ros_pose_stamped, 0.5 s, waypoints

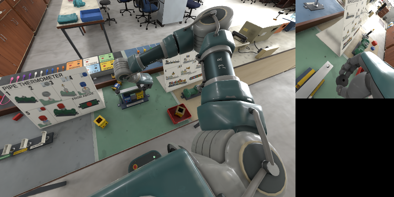R 472 -166 183, 0 0 -100, 15 -99 0, 22, tips 15 27 124, 24 63 125, 6 64 125, -10 41 56, -22 42 51. Base. Head -24 57. Camera 118 -31 651, 49 -22 -84, -41 -91 0
pose: {position: {x: 0.4715, y: -0.1662, z: 0.1827}, orientation: {x: -0.997, y: -0.076, z: 0.000, w: 0.002}}
gripper: {position: 0.0216}
thumb: {thumb_x: 0.0152, thumb_y: 0.0271, thumb_z: 0.1241}
index: {index_x: 0.0242, index_y: 0.0633, index_z: 0.1253}
middle: {middle_x: 0.0062, middle_y: 0.0641, middle_z: 0.1254}
ring: {ring_x: -0.0099, ring_y: 0.0414, ring_z: 0.0564}
little: {little_x: -0.0218, little_y: 0.0418, little_z: 0.0513}
base: {forward: 0.0000, left: 0.0000, turn_left: 0.000}
head: {pan: -0.420, tilt: 1.000}

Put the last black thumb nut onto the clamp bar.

pose: {position: {x: 0.5188, y: -0.1858, z: 0.1889}, orientation: {x: -0.934, y: -0.356, z: -0.003, w: -0.002}}
gripper: {position: 0.0070}
thumb: {thumb_x: 0.0169, thumb_y: 0.0437, thumb_z: 0.1194}
index: {index_x: 0.0229, index_y: 0.0565, index_z: 0.1234}
middle: {middle_x: 0.0060, middle_y: 0.0554, middle_z: 0.1222}
ring: {ring_x: -0.0100, ring_y: 0.0433, ring_z: 0.0555}
little: {little_x: -0.0212, little_y: 0.0409, little_z: 0.0518}
base: {forward: -0.0003, left: -0.0002, turn_left: -0.001}
